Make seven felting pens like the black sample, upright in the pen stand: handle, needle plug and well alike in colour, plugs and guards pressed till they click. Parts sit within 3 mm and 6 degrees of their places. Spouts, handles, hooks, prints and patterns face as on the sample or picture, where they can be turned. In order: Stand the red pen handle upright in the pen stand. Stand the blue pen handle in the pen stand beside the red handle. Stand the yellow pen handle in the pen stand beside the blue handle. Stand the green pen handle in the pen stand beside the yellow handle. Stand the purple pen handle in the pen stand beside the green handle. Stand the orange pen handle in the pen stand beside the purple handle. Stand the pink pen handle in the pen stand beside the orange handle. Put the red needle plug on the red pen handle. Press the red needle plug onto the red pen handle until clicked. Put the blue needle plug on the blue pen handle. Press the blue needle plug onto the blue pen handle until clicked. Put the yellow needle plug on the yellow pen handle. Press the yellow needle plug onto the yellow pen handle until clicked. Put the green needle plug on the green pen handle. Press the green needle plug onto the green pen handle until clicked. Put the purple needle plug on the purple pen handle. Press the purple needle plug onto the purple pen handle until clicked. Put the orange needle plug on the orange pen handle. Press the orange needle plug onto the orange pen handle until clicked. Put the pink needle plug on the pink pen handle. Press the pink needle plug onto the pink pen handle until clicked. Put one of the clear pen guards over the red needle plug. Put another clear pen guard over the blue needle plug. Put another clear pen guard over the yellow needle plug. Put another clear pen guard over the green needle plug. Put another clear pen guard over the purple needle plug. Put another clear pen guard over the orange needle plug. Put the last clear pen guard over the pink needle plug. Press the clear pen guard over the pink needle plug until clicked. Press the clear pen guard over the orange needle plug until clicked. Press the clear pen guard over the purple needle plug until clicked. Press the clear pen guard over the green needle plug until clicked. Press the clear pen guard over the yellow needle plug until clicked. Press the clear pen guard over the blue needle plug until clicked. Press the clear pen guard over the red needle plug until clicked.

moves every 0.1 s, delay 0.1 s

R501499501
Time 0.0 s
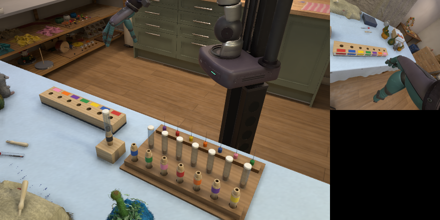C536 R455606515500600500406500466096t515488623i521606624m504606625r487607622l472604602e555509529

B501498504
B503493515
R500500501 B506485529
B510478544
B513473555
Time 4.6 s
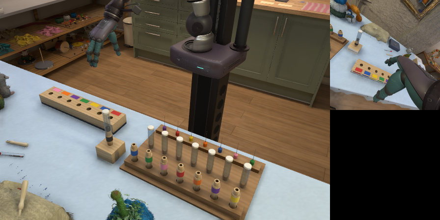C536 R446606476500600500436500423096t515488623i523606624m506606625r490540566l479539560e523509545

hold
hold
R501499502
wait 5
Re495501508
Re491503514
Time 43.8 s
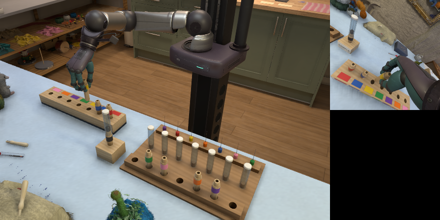C536 R426631463499600499449499414014t515531624i524558626m506561625r490543556l478542550e456604572

R500514501
R501509500
R501504500
hold
hold
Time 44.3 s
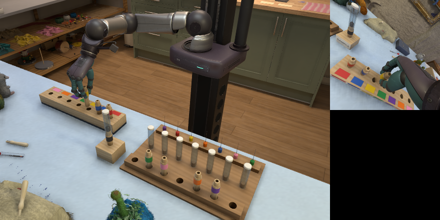C536 R426636463499600499449499414014t515531624i524558626m506561625r490543556l478542550e456606573

hold
hold
R502500500
R503500499
Re500505499
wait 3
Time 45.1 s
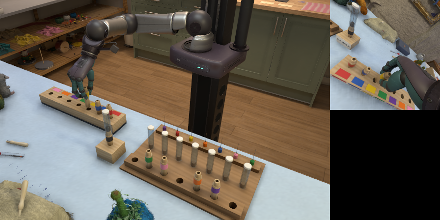C536 R426637463499600499449499414014t515531624i524558626m506561625r490543556l478542550e456607573

R502501500499500499500
R502504499
R502506499
R502506499
R502506500
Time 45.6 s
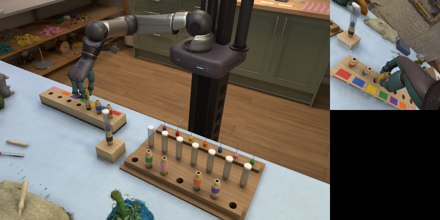C536 R427638462500600498449498414014t515531624i524558626m506561625r490543556l478542550e456608573

R502506500
R501505501
R501504501
hold
R501501500
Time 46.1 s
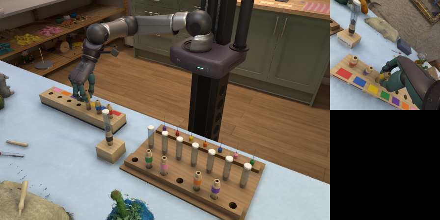C536 R427640462500600498449498414014t515531624i524558626m506561625r490543556l478542550e457609573

hold
hold
hold
R501504500
R501510500
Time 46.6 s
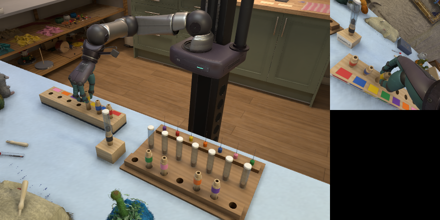C536 R427641462500600498449498414014t515531624i524558626m506561625r490543556l478542550e457609573

R501514501
R501515501e502511499
R502512500
R502509500
hold
